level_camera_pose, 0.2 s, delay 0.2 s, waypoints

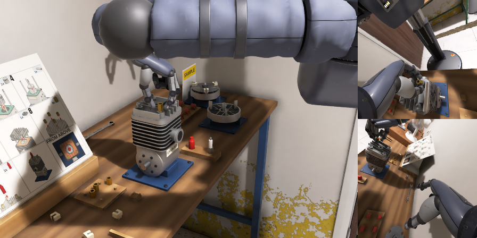R -114 288 1237, 0 100 0, -69 0 -73, 96, tips 15 -12 123, 24 104 125, 7 106 125, -10 40 66, -21 39 59. L -52 362 871, -1 100 -1, -100 -1 -7, 18, tips 15 -31 125, 24 -64 126, 6 -64 126, -10 -40 65, -22 -39 59. Base. Camera 1380, -1 42 91, 100 1 0
R471572559500600500431500427096t500500500i500500500m500500500r500500500l500500500 L487591468499600499400499493018t500500500i500500500m500500500r500500500l500500500 B500500500

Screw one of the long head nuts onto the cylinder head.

R471572559500600501431501427096i500502498r500500499 L487590468500600500443500418019t500499499 B499500500
